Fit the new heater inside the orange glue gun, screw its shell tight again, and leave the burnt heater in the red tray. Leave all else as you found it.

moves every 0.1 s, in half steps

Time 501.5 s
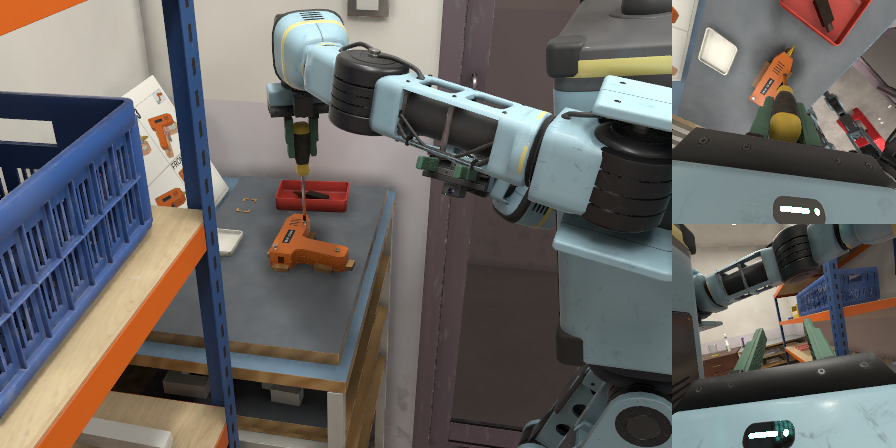C530 R540611493454458422414498551052e637662543 L485627539501600500599499511029e512573468

L494510501498612500500
L495510503500612498500
L497510503498614499500
L497510505498614500500
L499510504500614500500
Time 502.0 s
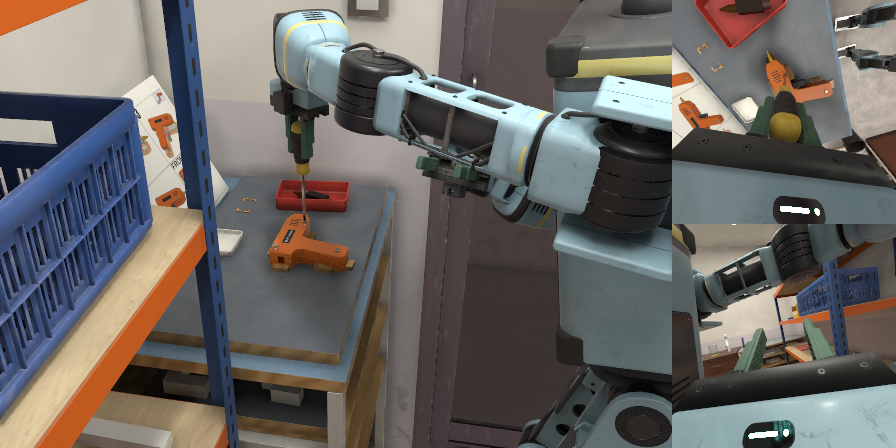C530 R541611493454458422414498551052e637662543 L484627540500600499558499418029e514573470

L499510504500614500500
L499510506500616500500
L501510506500618500500
L503510505500618500500
L503510505500618500500
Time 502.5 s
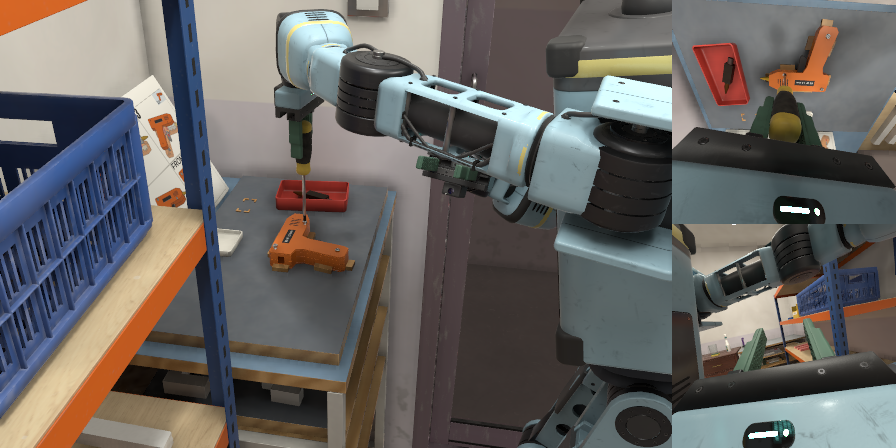C530 R541611493454458422414498551052e637662543 L484627541498600500454499411029e514574470

L503510503500592498500
L500510502500546500500
L500510502500512500500
hold
hold
